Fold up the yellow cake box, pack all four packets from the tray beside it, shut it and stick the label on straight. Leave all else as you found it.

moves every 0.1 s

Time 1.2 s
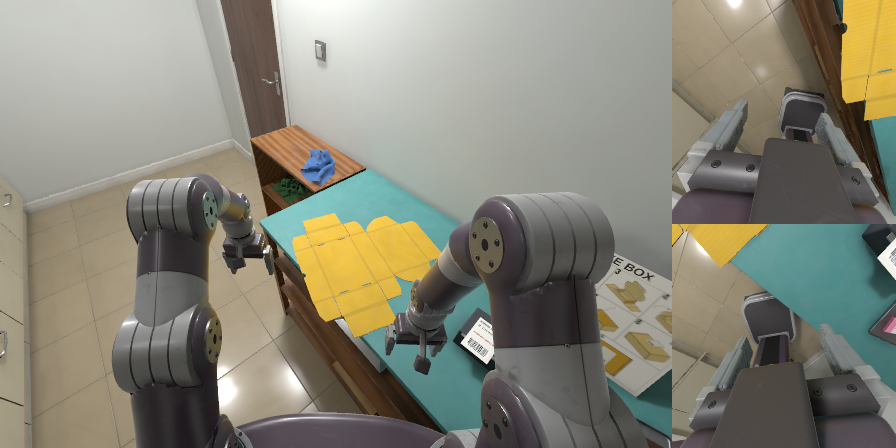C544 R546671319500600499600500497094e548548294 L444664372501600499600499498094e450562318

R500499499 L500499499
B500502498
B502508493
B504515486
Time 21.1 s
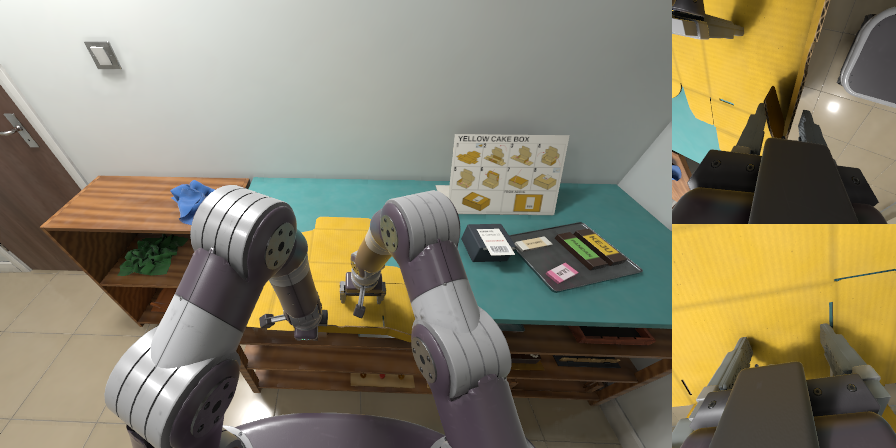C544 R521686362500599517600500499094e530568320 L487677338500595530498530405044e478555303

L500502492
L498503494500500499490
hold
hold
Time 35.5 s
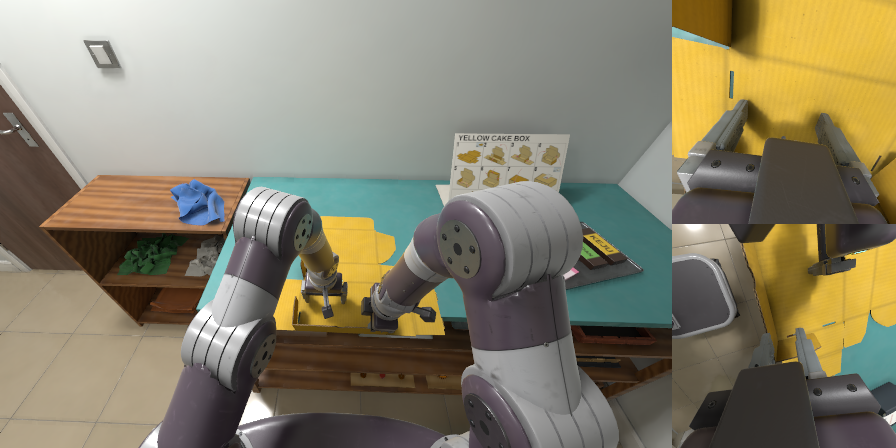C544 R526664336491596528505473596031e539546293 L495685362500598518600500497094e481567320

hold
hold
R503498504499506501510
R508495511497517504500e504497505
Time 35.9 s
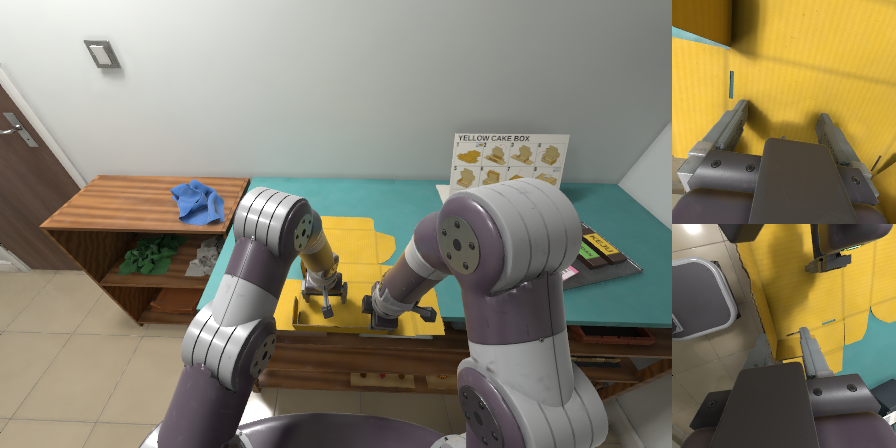C544 R526664337491596527511474596041e540545294 L495685362500598518600500497094e481568320

R512495516496526505508e506500504
R515497519496531505500e507503506
R515499519496531505509
R514500518496530505500
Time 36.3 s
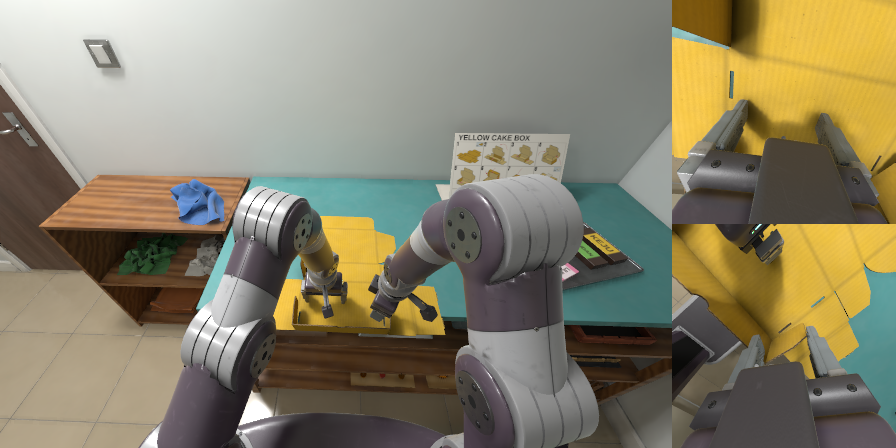C544 R532662345495597524553482583059e542546297 L495685362500598518600500497094e481567320

R514500517497530505509
R513499517497529506500
R513499517497529506509
R513500517497529505500
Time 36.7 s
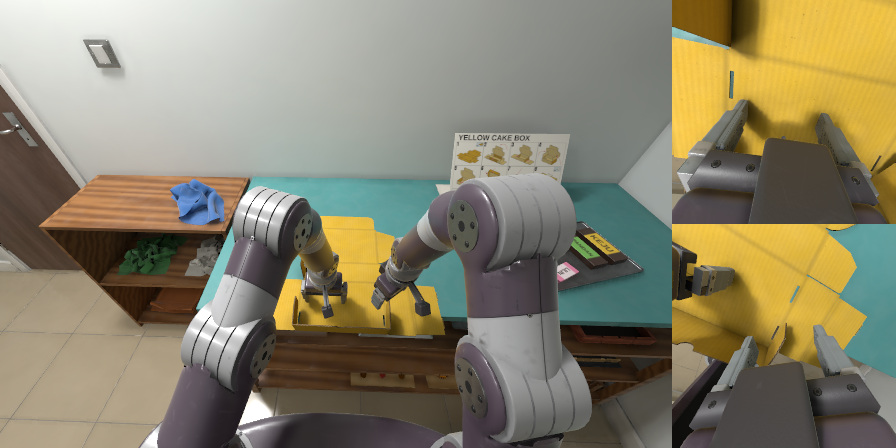C544 R537662352497598521584492553077e544548301 L495685362500598518600500497094e481567320

R513500518498529505508
R512500518498529505500
R513503523498529505509
R515507532498527505500
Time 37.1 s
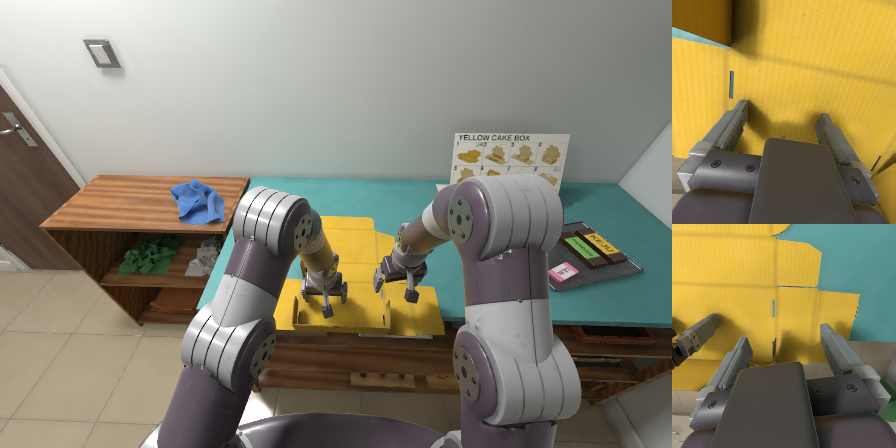C544 R543663361498598518599500512094e547552306 L495685362500598518600500497094e481567320

R515513541499521505500
R512520549500511504500
R509521543500504503500
R504512523
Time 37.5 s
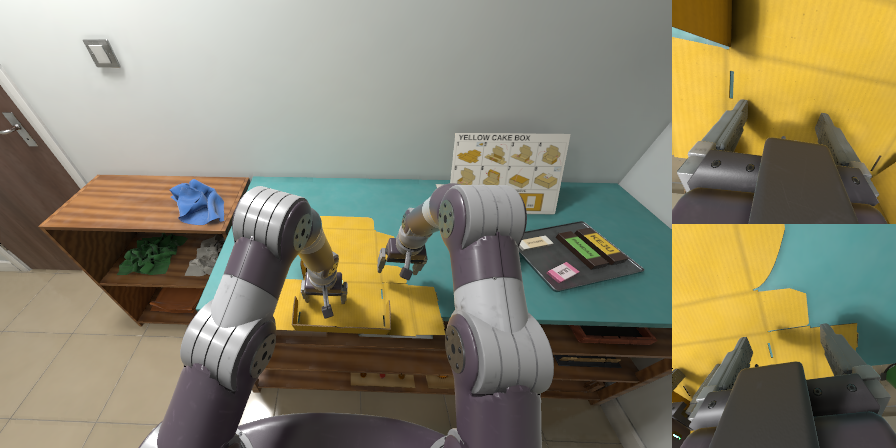C544 R548671379495599516600505497094e550564319 L495685362500598517600500497094e481567320

hold
hold
hold
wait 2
R500500501
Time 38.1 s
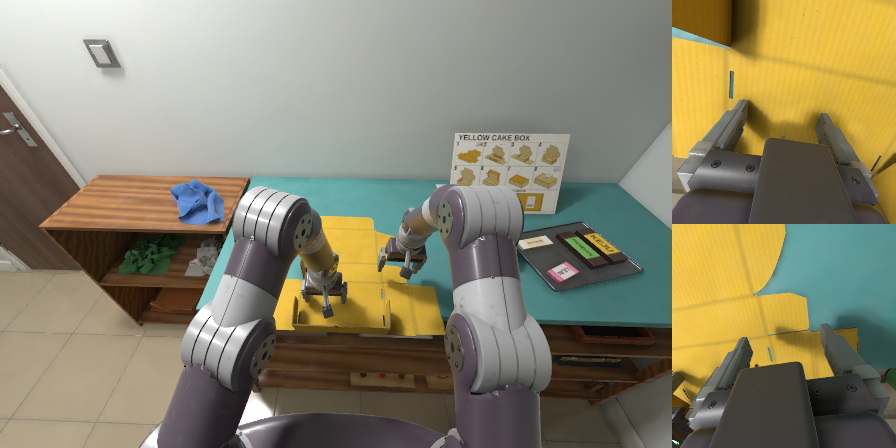C544 R547671379495598517600505497094e550565320 L495685362500598518600500497094e481567320

hold
hold
hold
R499516507
